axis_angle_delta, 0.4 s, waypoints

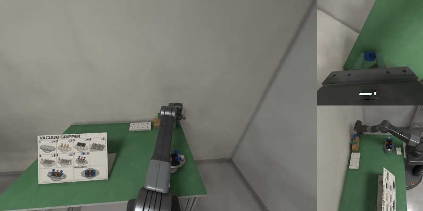R 772 -267 876, 0 0 -100, -58 81 0, 32. Base. Camera -76 -9 1601, 87 -7 -49, -8 -100 0

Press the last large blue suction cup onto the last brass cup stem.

position: -1.6 0.7 7.2; gripper: 0.0
base: 0.0 0.0 0.0
